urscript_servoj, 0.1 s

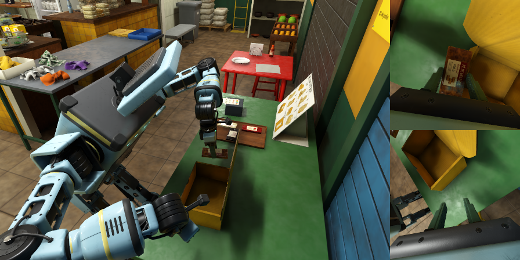R joints 144 66 -103 108 122 -76 -22, 478 -265 160, -2 46 -89, 88 -41 -23, 40. L joints 150 34 -107 120 95 -80 96, 464 134 136, 21 6 -97, 23 -97 -1, 55. Torso joints 316. Base. Camera 643 -661 810, -26 78 -57, 94 33 1
servoj([2.5154, 1.1440, -1.7991, 1.8880, 2.1225, -1.3288, -0.3916]) # right
rq_move(162) # right
servoj([2.6094, 0.6008, -1.8650, 2.0998, 1.6645, -1.3966, 1.6833]) # left
rq_move(128) # left
set_torso([0.316])
set_base([0.000, 0.000, 0.0000])

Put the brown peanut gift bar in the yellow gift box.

servoj([2.5145, 1.1448, -1.7994, 1.8886, 2.1224, -1.3275, -0.3924]) # right
servoj([2.5810, 0.4259, -1.8295, 1.9984, 1.6794, -1.3777, 1.7165]) # left
rq_move(142) # left
